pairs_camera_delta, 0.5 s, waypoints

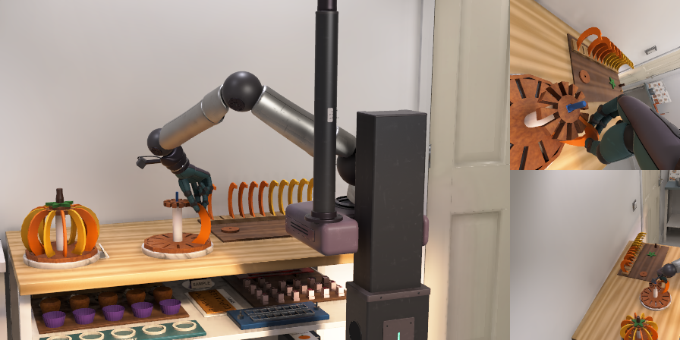R -161 106 2403, 29 96 4, 43 -17 89, 10, tips 15 34 124, 24 59 125, 6 59 125, -10 41 66, -21 39 59. Base. Camera 637, 0 -99 -17

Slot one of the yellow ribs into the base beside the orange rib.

position x=+33 y=-41 z=+35 rotation rx=+1.1 ry=+4.0 rz=+2.7 grip=+4 thumb thumb_x=+0 thumb_y=-2 thumb_z=+0 index index_x=+0 index_y=+2 index_z=+0 middle middle_x=+0 middle_y=+2 middle_z=+0 ring ring_x=+0 ring_y=+0 ring_z=+0 little little_x=+0 little_y=+0 little_z=+0 | base forward=+0 left=+0 turn_left=+0.0
